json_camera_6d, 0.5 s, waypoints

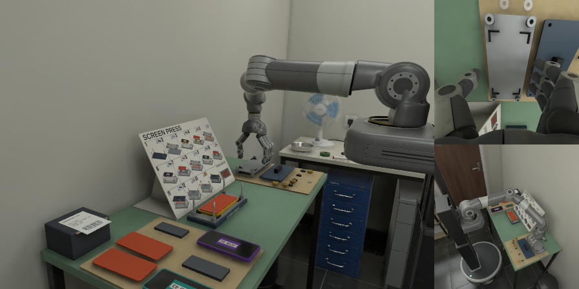R 171 54 1458, 0 97 23, 87 11 -48, 107, tips 0 -66 176, 30 64 178, 0 64 178, -30 64 178. Base. Camera 481, 2 -97 -24
{"arm": {"position": [0.171, 0.054, 1.458], "rotation": [0.492, -0.203, 0.846, 0.870, 0.110, -0.480], "gripper": 0.107, "thumb": [0.000, -0.066, 0.176], "index": [0.030, 0.064, 0.178], "middle": [0.000, 0.064, 0.178], "ring": [-0.030, 0.064, 0.178]}, "base": [0.000, 0.000, 0.000]}

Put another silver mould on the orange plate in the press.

{"arm": {"position": [0.170, 0.087, 1.466], "rotation": [0.484, -0.204, 0.851, 0.875, 0.110, -0.472], "gripper": 0.108, "thumb": [0.000, -0.067, 0.176], "index": [0.030, 0.064, 0.178], "middle": [0.000, 0.064, 0.178], "ring": [-0.030, 0.064, 0.178]}, "base": [0.000, 0.000, 0.000]}
